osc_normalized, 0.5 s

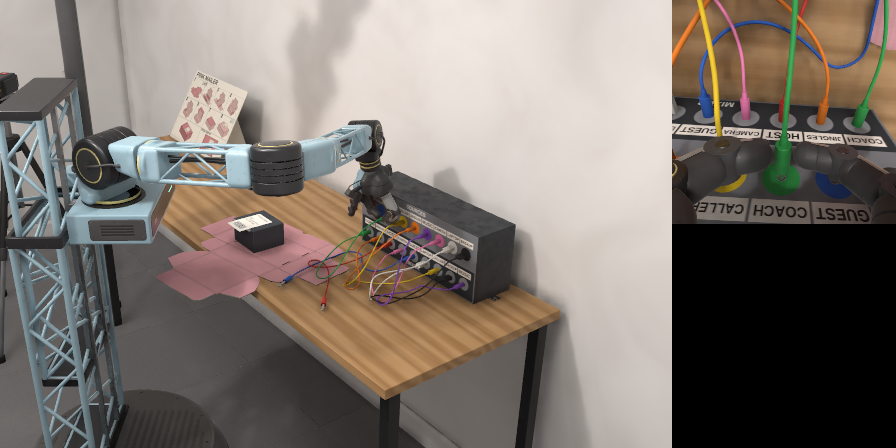R 767 209 136, 20 14 -97, -59 81 -1, 16, tips 0 -21 158, 30 106 171, 0 18 161, -30 100 173. Base. Camera 611 -1929 1112, 1 91 -42, 100 -1 0

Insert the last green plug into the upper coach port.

[-0.040, -0.033, -0.046, -0.122, -0.291, 0.150, 0.72, 0.000, 0.007, 0.006, 0.000, 0.058, -0.045, 0.000, 0.000, 0.000, 0.000, 0.088, -0.067, 0.000, 0.000, 0.000]
